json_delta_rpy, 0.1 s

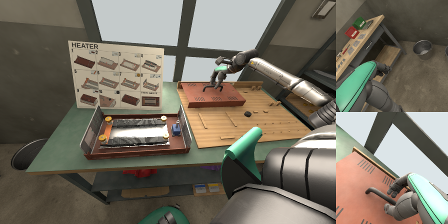R 460 -639 103, 0 0 -100, 90 -44 0, 21, tips 15 28 124, 23 65 126, 7 64 126, -10 40 66, -22 39 59. L 377 424 166, -1 0 -100, -85 -52 1, 96, tips 15 12 123, 21 -106 124, 4 -106 125, -13 -107 122, -28 -104 102. Base. Head -35 37. Camera 140 -50 447, 55 -46 -70, -57 -82 9

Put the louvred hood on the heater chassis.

{"right": {"position": {"x": 0.2, "y": -0.1, "z": -0.5}, "grip": 0.13, "thumb": {"thumb_x": 0.1, "thumb_y": 2.2, "thumb_z": 0.0}, "index": {"index_x": 0.0, "index_y": -2.3, "index_z": 0.1}, "middle": {"middle_x": 0.0, "middle_y": -3.0, "middle_z": -0.9}}}
